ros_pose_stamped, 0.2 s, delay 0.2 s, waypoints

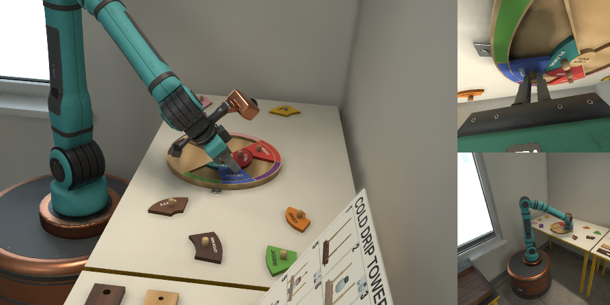R 609 -16 39, 41 49 -77, -74 68 4, 13. Base. Camera 1132 -1115 687, -39 80 -45, 88 46 6
pose: {position: {x: 0.6086, y: -0.0156, z: 0.0394}, orientation: {x: -0.373, y: 0.863, z: 0.153, w: 0.304}}
gripper: {position: 0.0126}
base: {forward: 0.0000, left: 0.0000, turn_left: 0.000}

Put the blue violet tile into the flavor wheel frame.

pose: {position: {x: 0.6076, y: -0.0157, z: 0.0351}, orientation: {x: -0.377, y: 0.856, z: 0.144, w: 0.325}}
gripper: {position: 0.0004}
base: {forward: 0.0001, left: -0.0001, turn_left: 0.000}
